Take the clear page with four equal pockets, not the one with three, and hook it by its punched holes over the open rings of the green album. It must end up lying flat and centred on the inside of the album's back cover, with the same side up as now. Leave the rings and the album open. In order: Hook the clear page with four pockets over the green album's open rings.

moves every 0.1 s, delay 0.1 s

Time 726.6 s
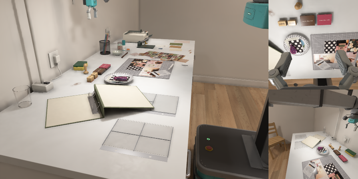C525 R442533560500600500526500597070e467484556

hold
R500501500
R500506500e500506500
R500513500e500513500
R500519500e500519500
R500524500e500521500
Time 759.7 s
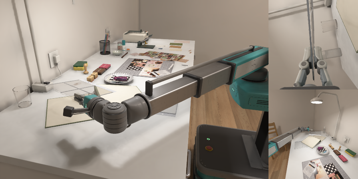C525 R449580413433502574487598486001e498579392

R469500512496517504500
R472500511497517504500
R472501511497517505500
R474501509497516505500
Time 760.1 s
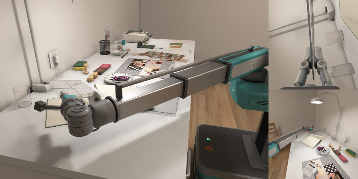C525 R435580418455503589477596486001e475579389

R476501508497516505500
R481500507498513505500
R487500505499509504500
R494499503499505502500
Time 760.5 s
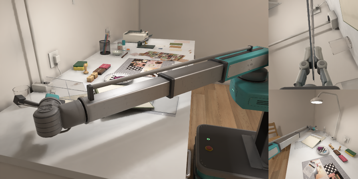C525 R426581421474503597467594488001e459579388

hold
hold
R502500502
R503500504
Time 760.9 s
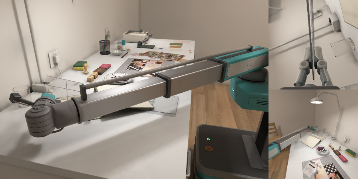C525 R425581422477504597466593489001e458579388

R503499503
R502499502500499500500
hold
hold
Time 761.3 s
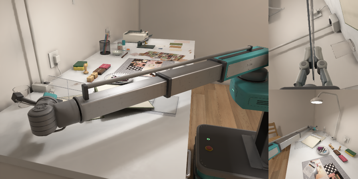C525 R426581423476504597466593488001e459579389

hold
R500502500
R500509500e500508500
R500516500e500516500
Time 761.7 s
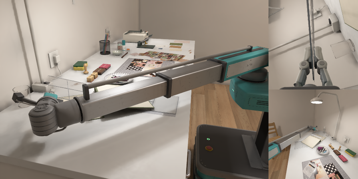C525 R426582423476504597466593488001e459581389

R500519500e500519500
R501515500e500516500
R501508500e500508499
hold
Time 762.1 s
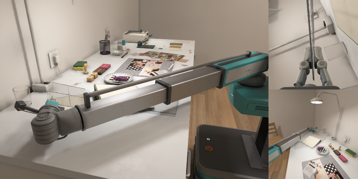C525 R426589423476504597466593488001e459587389

R500499500
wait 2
R500501500
R500506500e499506500
R500511500e499511500
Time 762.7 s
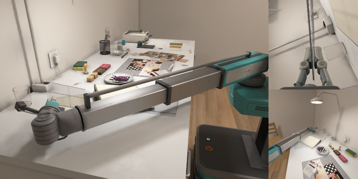C525 R426589423476504597466593488001e459588389

R500512500e499512500
hold
hold
hold
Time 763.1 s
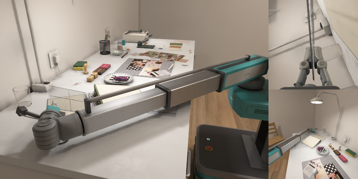C525 R426593423476504597466593488001e459591389

R500500500500500500517
hold
hold
hold
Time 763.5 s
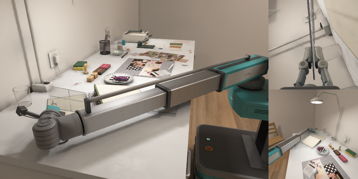C525 R426593423476504597466593488010e459591389

hold
hold
R500500500500500500520
R499502499499500500500
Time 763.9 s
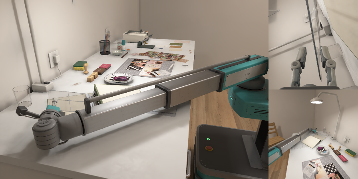C525 R426593423476504597466593488024e459591389

R498505499497499499533
R497507499496498499500
R495507498496496499500
R491505497497494499500
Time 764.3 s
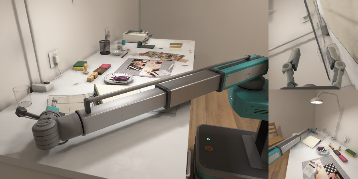C525 R425595423474509596468593483053e459591389

R487503495498492500500
R483501494499490500500
R481500493500488500500
R480500491500487500500
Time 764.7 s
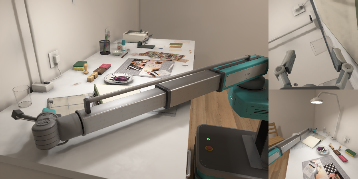C525 R419596420462511592471593477059e459591389

R485500492500489500500
R493500496
hold
hold
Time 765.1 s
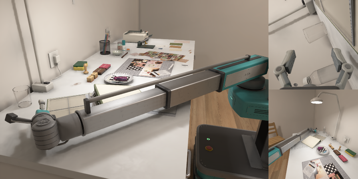C525 R414597418451511587474593473059e459591389

hold
R500498500
R500492500e501492501
R500483500e501484501
R501476501e501479500
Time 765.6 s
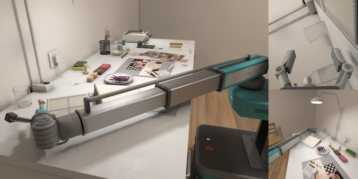C525 R414594418451511587474593473059e459588389

R501472500e501478500
R500471500e501478500
R500474500e500478500
R500476500e500478501
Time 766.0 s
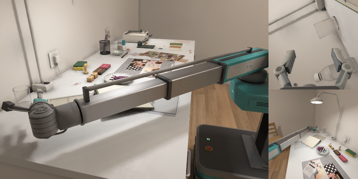C525 R414583418451509587473593475059e459577389

R500480500e500478501
R500488500e500485501
hold
hold
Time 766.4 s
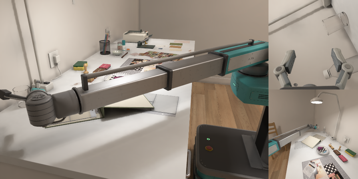C525 R414576418451511587474593473059e459571389

R500500500
hold
hold
hold
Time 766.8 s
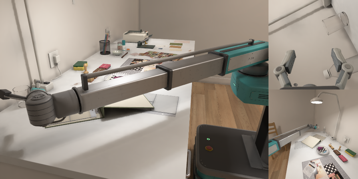C525 R414577418451511587474593474059e459571389

hold
hold
hold
hold
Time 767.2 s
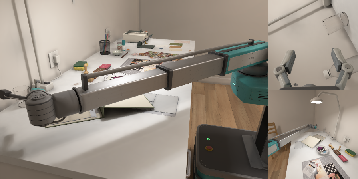C525 R414577418451511587474593474059e459571389

hold
hold
hold
hold
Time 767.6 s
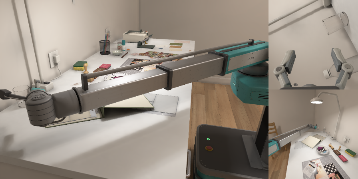C525 R414577418451511587474593474059e459571389

done
